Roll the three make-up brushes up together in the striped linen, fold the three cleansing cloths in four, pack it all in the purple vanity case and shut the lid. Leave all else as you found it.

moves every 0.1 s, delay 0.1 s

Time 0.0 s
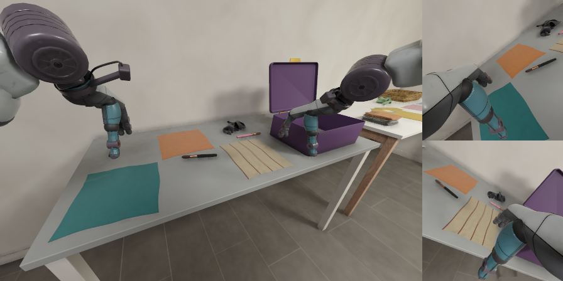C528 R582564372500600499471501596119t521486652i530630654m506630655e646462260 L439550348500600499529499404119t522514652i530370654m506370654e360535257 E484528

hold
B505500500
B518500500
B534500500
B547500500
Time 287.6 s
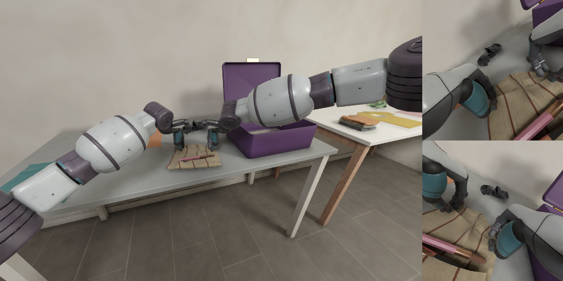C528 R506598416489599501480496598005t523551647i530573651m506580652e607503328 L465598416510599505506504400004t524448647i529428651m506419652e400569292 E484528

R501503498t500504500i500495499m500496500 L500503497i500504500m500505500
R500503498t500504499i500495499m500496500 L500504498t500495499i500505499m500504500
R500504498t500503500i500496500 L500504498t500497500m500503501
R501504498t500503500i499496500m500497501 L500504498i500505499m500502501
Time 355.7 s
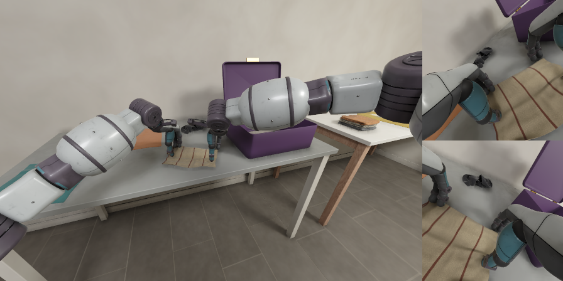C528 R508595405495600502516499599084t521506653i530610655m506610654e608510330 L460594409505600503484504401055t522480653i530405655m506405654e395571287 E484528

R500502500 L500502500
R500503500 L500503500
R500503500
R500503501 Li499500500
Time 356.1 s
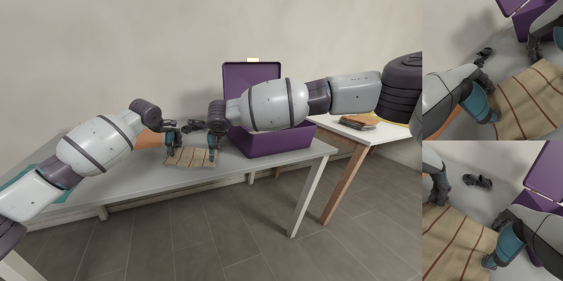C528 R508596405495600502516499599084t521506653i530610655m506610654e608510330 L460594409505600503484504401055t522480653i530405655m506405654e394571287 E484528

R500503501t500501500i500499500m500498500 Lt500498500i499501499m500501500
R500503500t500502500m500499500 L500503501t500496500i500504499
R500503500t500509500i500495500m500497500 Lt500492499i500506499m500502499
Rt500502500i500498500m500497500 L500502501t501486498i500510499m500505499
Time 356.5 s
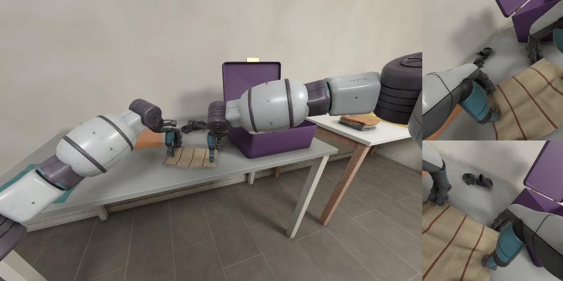C528 R508597405495600502516499599082t521507653i530609655m506610654e608511331 L460594409505600503484504401051t522477653i530407654m506406654e395572287 E484528

Rt500504500i500496500m500495500 L500502501t501487498i500510499m500505499
Rt500501500i500499500m500499500 L501502502500500500500t501487497i500510498m500506499
Rt500511500i500493500m500497500 L501502502t499507501i500496501m500499501
Rt501521498i500487499m500493499 L500502502t499507502i500496501m500498501
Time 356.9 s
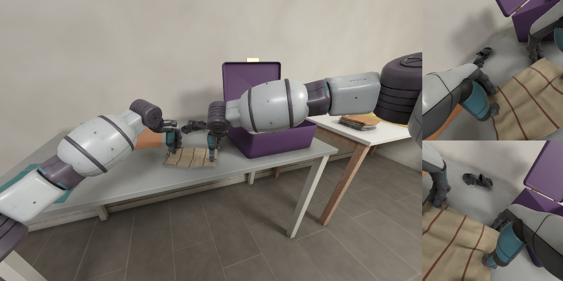C528 R508597405495600502516499599075t521510653i530605655m506607654e608511331 L460595409506600503484504401027t523462651i530418653m506412653e395572288 E484528

R500503500t501527497i500483499m500490499 L500502502t499504502i500498501m500499501
Rt502524496i500483498m500488499 Lt500494500i500503500m500502500
Rt501516497i500487498m500489499 L500503502t501489498i500506499m500504499
Rt500505500i500493499m500491500 L500502502t501486497i500508499m500506499
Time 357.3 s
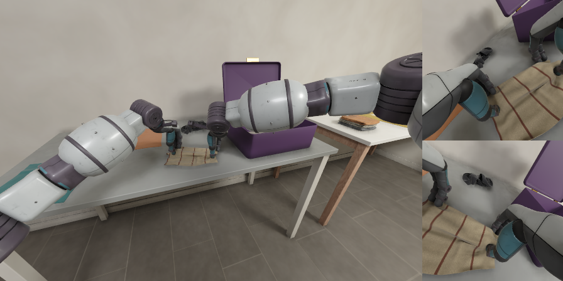C528 R508597405495600502516499599032t523538650i530586653m506596653e608511331 L460595410506600503484504401031t522466653i530417653m506411654e395572288 E484528

R499502500t499498501i500499500 L500502502500500500500t500492498
Rt499492502i500504501m500499501 Li500503500
Rt499489502i500506501m500500501 L500503501t500499500
Rt499486502i500508501m500502501 L500503502t500503501i500500501
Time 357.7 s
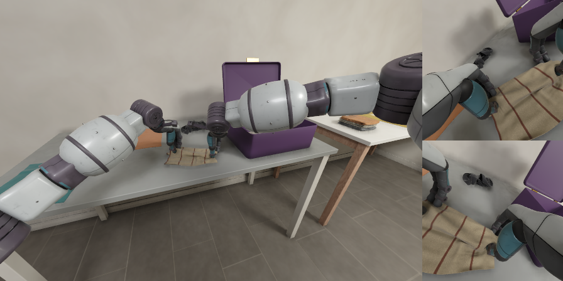C528 R508597405495600502516499599029t522537651i530584653m506589653e607511331 L460595411506600503484504401019t522458651i530421653m506416653e396572288 E484528

Rt499490502i500504501m500500501 L500503502500500500500
R500503500t500492502 L500503502t500501501m500500501
Rt500499501 L500503502t500498500i500501500m500501501
R500504500501501500500 L500503503t500496499i500502499m500502500
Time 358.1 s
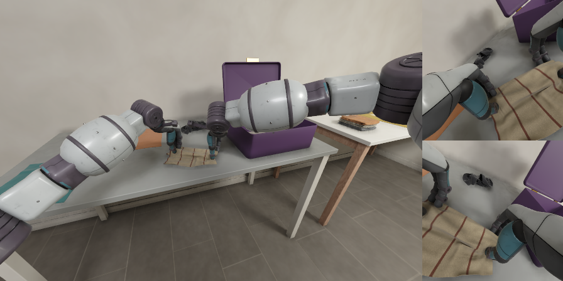C528 R508597405495600502516499599041t521528653i530590654m506590654e607511331 L461595411506600504484505401021t522461652i530422654m506416654e396572288 E484528

Rt501509498i500495499m500497499 L500503503500500500500t500498500i500501500
R500503501t502518496i500489498m500494499 Lm500501500
Rt503525493i500485497m500492498 L500503502
Rt502520494i500487497m500493498 L500503502500500500500i500501500
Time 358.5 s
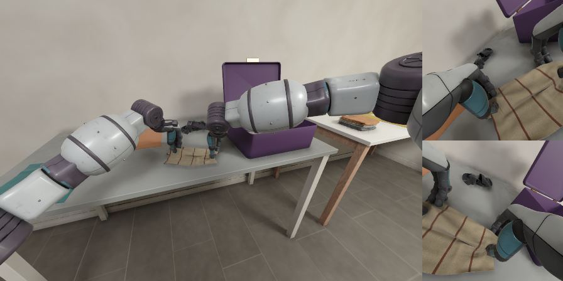C528 R508597405495600502517498599023t522540651i530582653m506586653e607511331 L461595412506600504484505401019t521460652i530423654m506418654e396572289 E484528

R500502500t501513497i500490498m500494499 L500503502m500501500
R500502500i500493498m500495499 L500503502501500500500t501498500
R500502501501500500500t501506499i500494499m500495500
R500503501t501507498i500493498m500495500 L500503502
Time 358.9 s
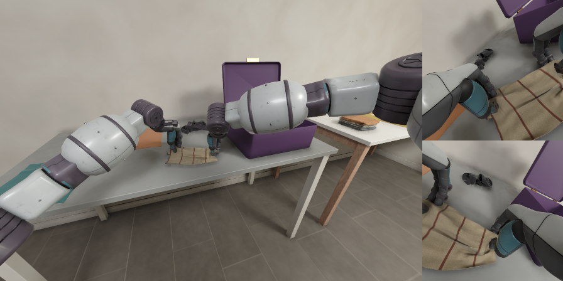C528 R508597405495600503517498599001t523554648i530573652m506578652e607511331 L461594412506600505484506402017t521459652i530424653m506419654e397572289 E484528

Rt501508498i500492498m500496500 Lt500498500i500501500m500501500
R500503500500500500500t501509497i500491498m500496500 L500503502500500500500
Ri499490497m500497500 L501503502501500500500
R499503500501500500500t502510497i499489497m500496500 Lt501497499i500501500m500501500
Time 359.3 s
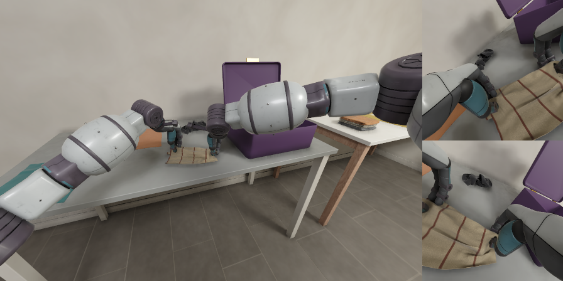C528 R508597405495600504517497599000t522555648i530573653m506573651e607511331 L461594413506600505484506402017t521459653i530425653m506420654e397572289 E484528

Ri499488497 L500503502
Rt502511496
Rt502512496i500487496m500497500 L500503503
Rt502513495i500486495
